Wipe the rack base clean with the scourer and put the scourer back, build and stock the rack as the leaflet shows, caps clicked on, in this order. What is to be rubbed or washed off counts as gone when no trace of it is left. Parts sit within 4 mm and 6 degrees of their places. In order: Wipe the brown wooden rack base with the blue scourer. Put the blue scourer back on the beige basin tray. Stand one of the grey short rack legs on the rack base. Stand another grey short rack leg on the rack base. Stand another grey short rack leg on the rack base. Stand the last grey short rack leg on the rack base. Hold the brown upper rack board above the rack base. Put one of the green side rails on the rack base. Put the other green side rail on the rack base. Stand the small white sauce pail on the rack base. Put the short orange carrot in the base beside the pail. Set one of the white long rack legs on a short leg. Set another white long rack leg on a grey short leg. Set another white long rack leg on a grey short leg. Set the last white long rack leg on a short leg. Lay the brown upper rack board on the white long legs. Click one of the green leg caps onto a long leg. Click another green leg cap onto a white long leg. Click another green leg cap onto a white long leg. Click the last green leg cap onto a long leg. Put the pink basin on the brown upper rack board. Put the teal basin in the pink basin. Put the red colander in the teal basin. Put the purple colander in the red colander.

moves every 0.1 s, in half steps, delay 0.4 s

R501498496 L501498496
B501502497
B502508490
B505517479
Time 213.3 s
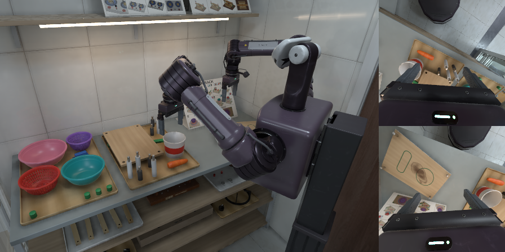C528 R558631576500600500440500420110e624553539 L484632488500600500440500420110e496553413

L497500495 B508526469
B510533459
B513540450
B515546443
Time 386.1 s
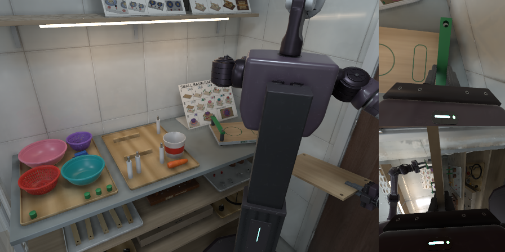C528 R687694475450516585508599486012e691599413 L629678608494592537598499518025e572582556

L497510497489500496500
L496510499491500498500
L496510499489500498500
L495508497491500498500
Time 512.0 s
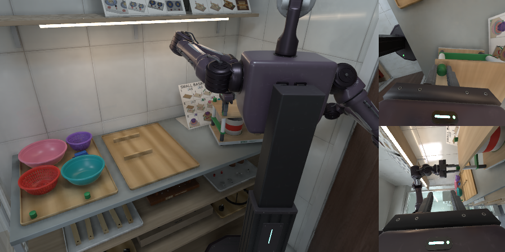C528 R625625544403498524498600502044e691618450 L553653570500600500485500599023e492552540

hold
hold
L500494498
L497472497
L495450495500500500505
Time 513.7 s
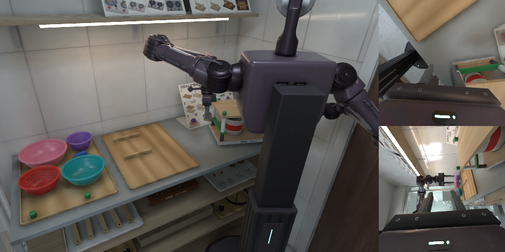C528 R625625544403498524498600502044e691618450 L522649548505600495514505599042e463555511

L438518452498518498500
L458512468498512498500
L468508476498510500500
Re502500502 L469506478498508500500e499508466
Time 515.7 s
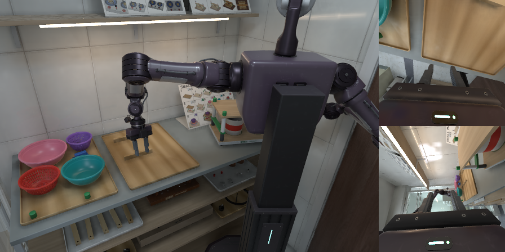C528 R624625544403498524498600502044e691618451 L444671490510597477579506560042e458557454

L414522437497524497500e491520524
L417522438497524497500
L417522438497524497500
L416522436497524497500
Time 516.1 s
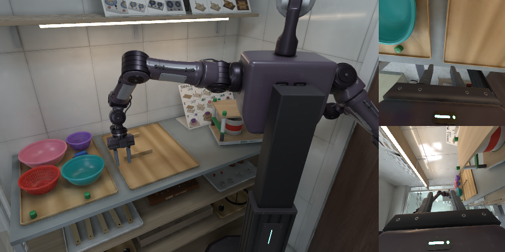C528 R624625544403498524498600502044e691618451 L425676476509596472590505544042e457557459

L417520438497524497500
L427516446498520498500
L443514457498516498500
L468508474498510500500
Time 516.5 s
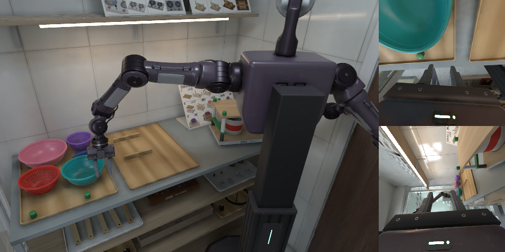C528 R624625544403498524498600502044e691618451 L406682463507595468596502527042e454564467

L490500490
hold
L502498498500500500500
hold
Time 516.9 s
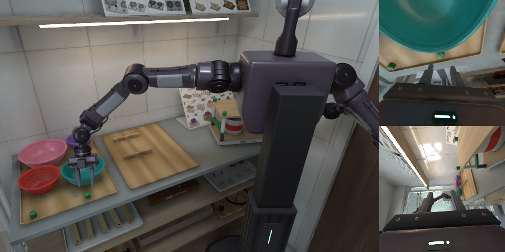C528 R624625544403498524498600502044e691618451 L393685454505594466599500515042e454573475

hold
hold
hold
L504496499
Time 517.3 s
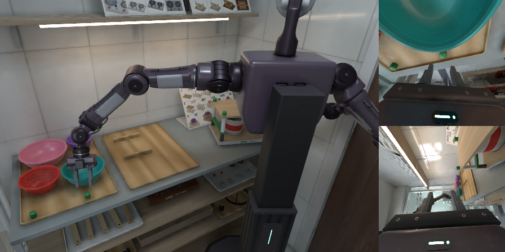C528 R624625544403498524498600502044e691618451 L393685453505594466599500515042e454574476

L508496498
hold
hold
L502502500
L501522504
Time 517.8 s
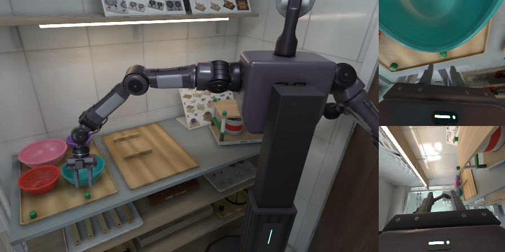C528 R624625544403498524498600502044e691618451 L393685453505594466599500515042e454573475

L499542506502502502500
L501552504
L502550500500500500500
L502542498
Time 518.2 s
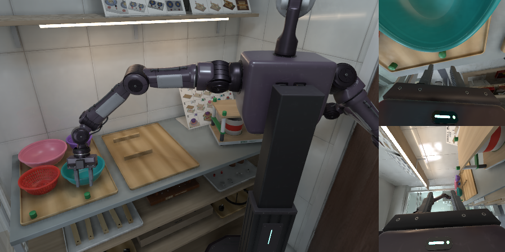C528 R624625544403498524498600502044e691618451 L394686454505594466599500515042e454575476

L502530498500500500460
L504516499502500502460
L502504500502500502460
L500498498
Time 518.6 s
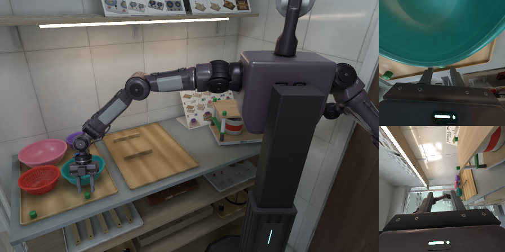C528 R624625544403498524498600502044e691618451 L393697455505594466599500514042e455585480

L502498500500500500460
hold
L502498498
hold
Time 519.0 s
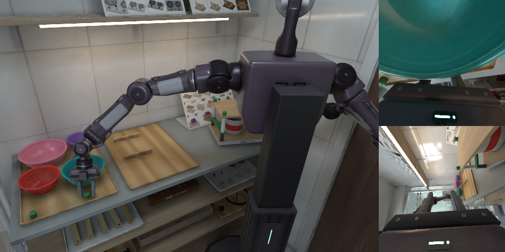C528 R624625544403498524498600502044e691618451 L393700454505594467599500514032e456587480

hold
hold
hold
L502468502
L509440504500498500500
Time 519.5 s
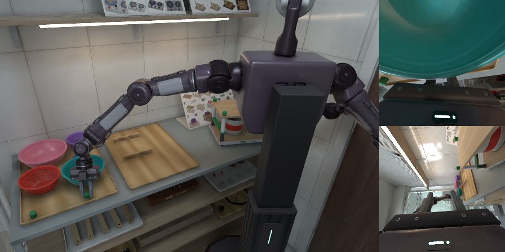C528 R624625544403498524498600502044e691618451 L393700454505594467599500514023e456587480

L536442513500494500500
L567458526500490498500
L586468538500488498500
L594472547500486498500
L599474550500484498500
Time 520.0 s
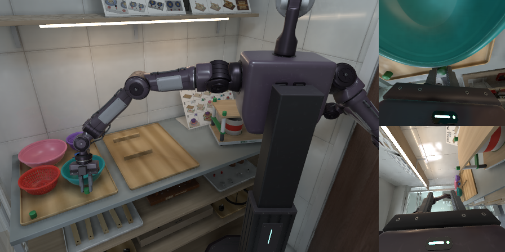C528 R624625544403498524498600502044e691618451 L396692456505594467599501516023e454575477

L599476550500484500500
L597476550500484500500
L597476550500484498500
L599476548500486498500
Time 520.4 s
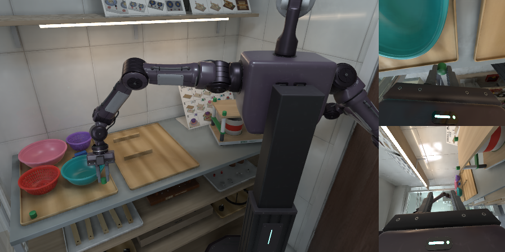C528 R624625544403498524498600502044e691618451 L416685466509594467596500526023e455563466

L599476548500486500500
L599476548500484500500
L599476548500484500500e502504489
L599476548500484498500e499510496
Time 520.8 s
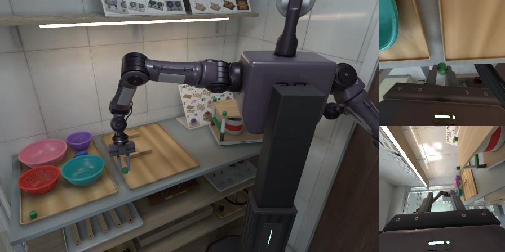C528 R624625544403498524498600502044e691618451 L437680478512594468593500537023e456558460

L597476548500484498500e497510505
L597476548500486500500e496514509
L597476548500486500500
L597476548500484498500
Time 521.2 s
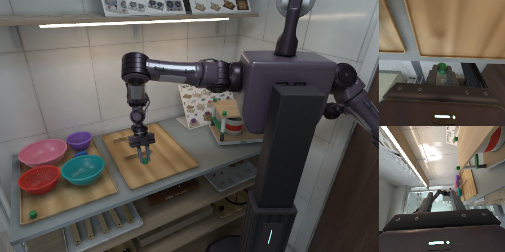C528 R624625544403498524498600502044e691618451 L459675489516594470588501548023e457559458

L598476546500484498500
L599476548502486500500
L597476550500486500500
L597476548500484498500
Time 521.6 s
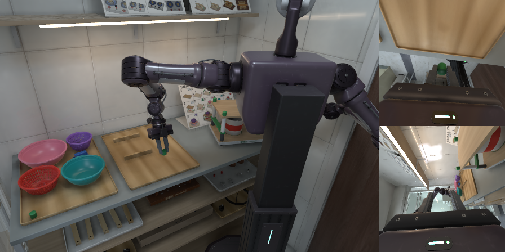C528 R624625544403498524498600502044e691618451 L479670501519594472582501557023e455562461

L597476548500484498500
L597476548500484500500
L597476548500486500500
L597476548502486500500e513528589
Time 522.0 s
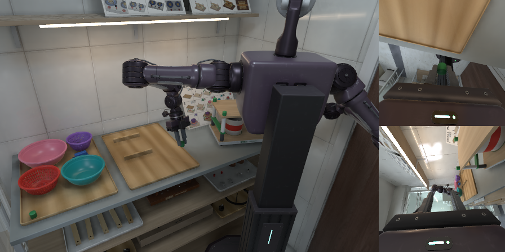C528 R624625544403498524498600502044e691618451 L501665512522594474575500566023e454568472

L597476548502484500500e520522590
L595476549500484500500
L597476548500484498500e538518598
L597476550500484498500e544496599
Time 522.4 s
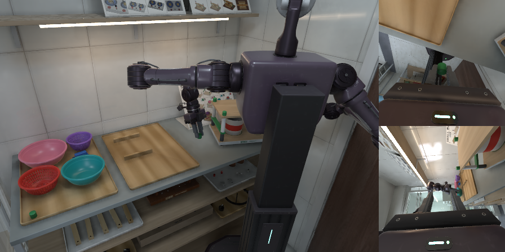C528 R624625544403498524498600502044e691618451 L522659523525594477567500574023e455575490

L595476549502486500500e553478599
L595476549502486500500e559474593
L594476547500484500500
L594476547500484500500e570486577
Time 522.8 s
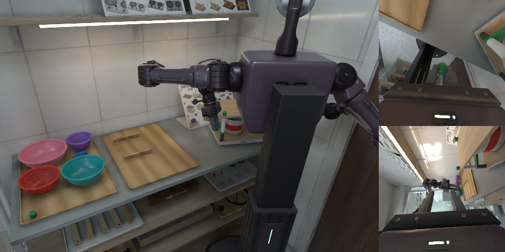C528 R625625544403498524498600502044e691618451 L543654535528594480558500582023e463577511

L595476549502486500500e574478568
L595476549502486500500e580482564
L595478549500484498500e580492558
L595482549500484498500
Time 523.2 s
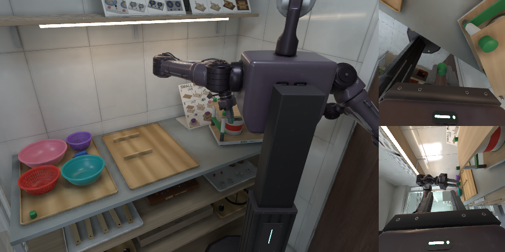C528 R625625544403498524498600502044e691618450 L564649546529594483548501588023e477573531

L595484551502484500500
L595486551502484500500
L595488549502486500500
L595490549502486500500
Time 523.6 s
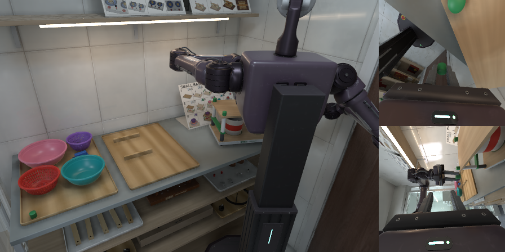C528 R625625544403498524498600502044e691618450 L586645558531594486538501593023e495570544

L595490551502484500500
L593490551502484498500e602490506
L591490550502484498500e604488500
Re501498504 L586490545502486500500e607488491
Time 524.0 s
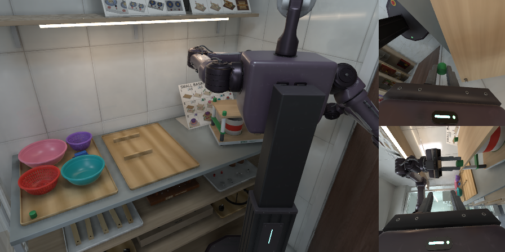C528 R625625544403498524498600502044e691618450 L608643570532594490527501596023e516569551

L574496539502488500500
L546514525502492500500
L519526512
L501522504
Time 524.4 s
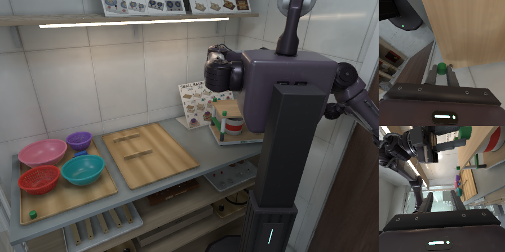C528 R625625544403498524498600502044e691617450 L628641581533594494515501599023e540567551

hold
L493500497
hold
hold
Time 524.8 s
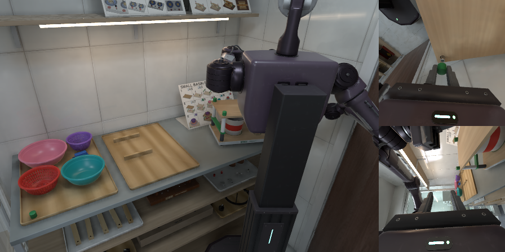C528 R625625544403498524498600502044e691618450 L636645585533594496512500599023e549569549

hold
L495498495
L493498495
hold
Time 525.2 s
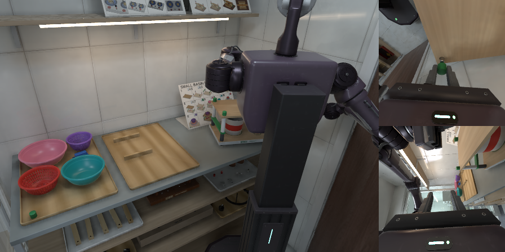C528 R625625544403498524498600502044e691618450 L635645585534594496512500599023e549569549

hold
L497500497
hold
hold
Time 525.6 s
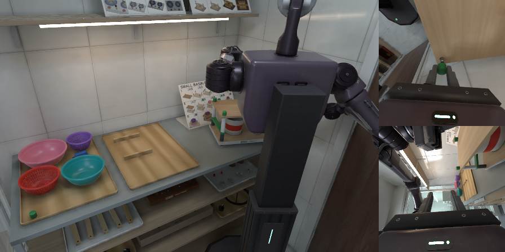C528 R625625544403498524498600502044e691618450 L635645585534594496512500599023e548569549

L497502497
L497508497
L498510498
L498510498
L497510497
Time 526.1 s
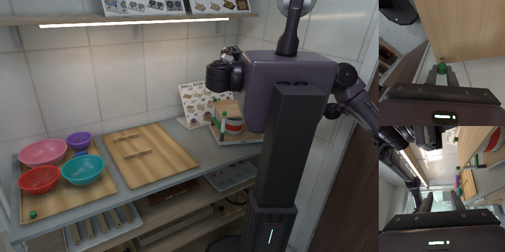C528 R625625544403498524498600502044e691618450 L635645585534594496512500599023e548569549

L497508497500498500500
L497498497500500500500
hold
hold
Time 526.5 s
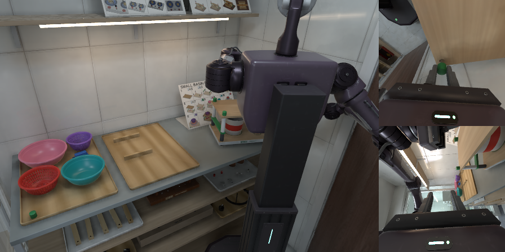C528 R625625544403498524498600502044e691618450 L635648585534594496512500599023e549571549

hold
hold
hold
hold
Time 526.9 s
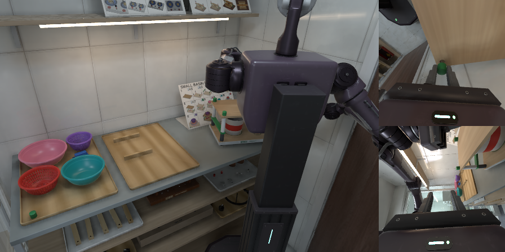C528 R625625544403498524498600502044e691618450 L635648585533594496512500599023e549571549

L500494498500498500500
L502490498
L503490497
hold
L497498497
L495504497
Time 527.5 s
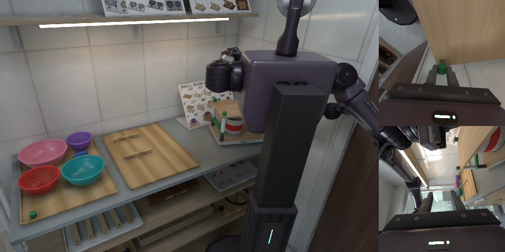C528 R625625544403498524498600502044e691618450 L635647585533594496511500599023e549570549

L495508497
L495510497
L497510497
L497514497
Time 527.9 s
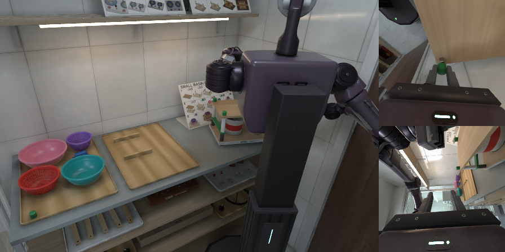C528 R625625544403498524498600502044e691618450 L636647585533594496511500599023e550570549

L498498498
hold
hold
hold
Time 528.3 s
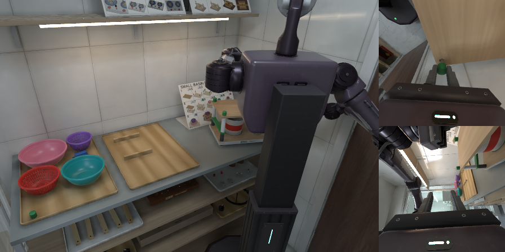C528 R625625544403498524498600502044e691618450 L636648585534594496511500599023e550571549

hold
hold
L497496497
L497492497
